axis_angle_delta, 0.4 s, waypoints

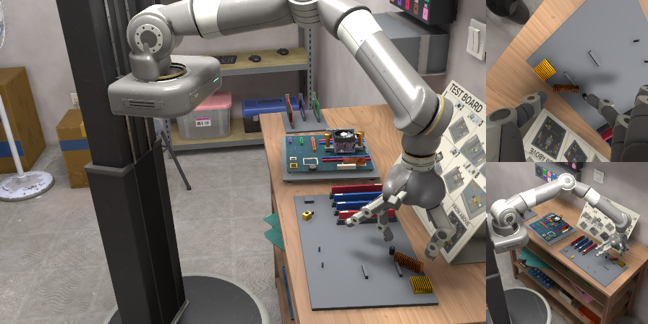R 700 -201 79, 0 0 -100, -92 40 0, 71, tips 0 -48 176, 30 123 159, 0 46 178, -30 122 159. Base. Camera 713 -1104 717, -33 83 -46, 94 34 -7

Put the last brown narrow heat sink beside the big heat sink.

position: 0.1 0.1 -3.9; rotation: -0.48 -0.66 -0.58 0.8; gripper: 7.0; thumb: 0.0 0.0 0.0; index: 0.0 0.2 -0.2; middle: 0.0 -0.1 0.0; ring: 0.0 0.3 -0.3
base: 0.0 0.0 0.0
